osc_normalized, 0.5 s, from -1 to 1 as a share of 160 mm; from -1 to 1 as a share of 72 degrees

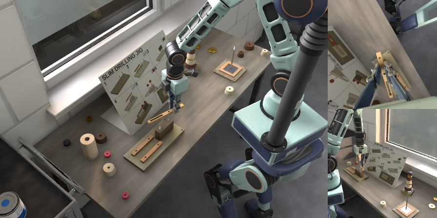R 298 303 142, 1 -1 -100, -100 -6 -1, 14. Base. Camera -482 812 1135, 59 -35 -73, -51 -86 0

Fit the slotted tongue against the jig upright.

[-0.073, 0.298, -0.090, 0.001, -0.005, 0.204, 0.87, 0.000, 0.000, 0.000]
